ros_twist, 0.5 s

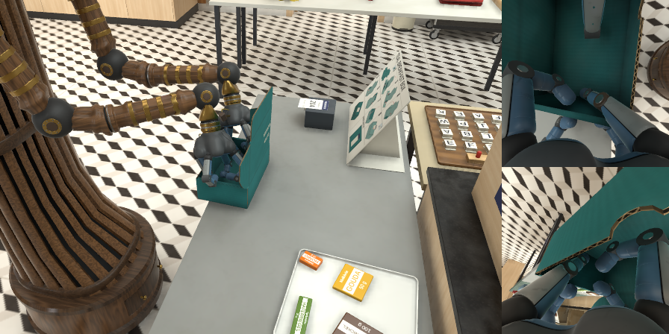R 663 -86 38, 24 -38 -89, 97 2 25, 16, tips 0 -2 180, 34 0 132, 0 34 132, -35 0 126. L 675 120 20, 26 -44 -86, -76 -64 10, 13, tips 0 -2 178, 34 0 132, 0 -34 132, -34 0 132. Base. Camera 967 -991 841, -18 78 -60, 97 23 0

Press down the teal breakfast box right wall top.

right_twist: {linear: {x: 0.001, y: 0.004, z: 0.001}, angular: {x: 0.05, y: 0.00, z: -0.01}}
right_gripper: {position: 0.015}
right_thumb: {thumb_x: 0.000, thumb_y: 0.007, thumb_z: -0.004}
right_index: {index_x: 0.000, index_y: 0.000, index_z: 0.000}
right_middle: {middle_x: 0.000, middle_y: 0.000, middle_z: 0.000}
right_ring: {ring_x: -0.001, ring_y: -0.001, ring_z: 0.005}
left_twist: {linear: {x: 0.000, y: 0.000, z: 0.000}, angular: {x: 0.00, y: 0.00, z: 0.00}}
left_gripper: {position: 0.018}
left_thumb: {thumb_x: 0.000, thumb_y: 0.000, thumb_z: 0.002}
left_index: {index_x: 0.000, index_y: 0.000, index_z: 0.000}
left_middle: {middle_x: 0.000, middle_y: 0.000, middle_z: 0.000}
left_ring: {ring_x: 0.000, ring_y: 0.000, ring_z: 0.000}
cmd_vel: {linear: {x: 0.000, y: 0.000}, angular: {z: 0.000}}
